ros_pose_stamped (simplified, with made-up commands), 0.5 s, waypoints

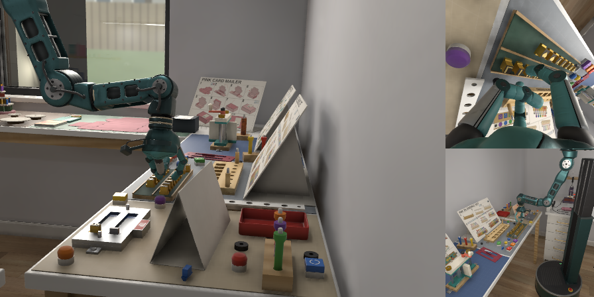R 453 -111 53, 16 39 -91, 35 84 42, 33, tips 0 30 107, 18 10 153, -21 12 153. Base. Camera 282 -1251 372, 27 94 -20, 96 -27 4
pose: {position: {x: 0.4528, y: -0.1114, z: 0.0529}, orientation: {x: 0.190, y: 0.957, z: 0.213, w: 0.042}}
gripper: {position: 0.0330}
thumb: {thumb_x: 0.0000, thumb_y: 0.0296, thumb_z: 0.1066}
index: {index_x: 0.0182, index_y: 0.0105, index_z: 0.1528}
middle: {middle_x: -0.0206, middle_y: 0.0119, middle_z: 0.1527}
base: {forward: 0.0000, left: 0.0000, turn_left: 0.000}

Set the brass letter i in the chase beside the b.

pose: {position: {x: 0.4526, y: -0.1124, z: 0.0338}, orientation: {x: 0.190, y: 0.958, z: 0.213, w: 0.042}}
gripper: {position: 0.0331}
thumb: {thumb_x: 0.0000, thumb_y: 0.0297, thumb_z: 0.1061}
index: {index_x: 0.0180, index_y: 0.0110, index_z: 0.1527}
middle: {middle_x: -0.0206, middle_y: 0.0121, middle_z: 0.1527}
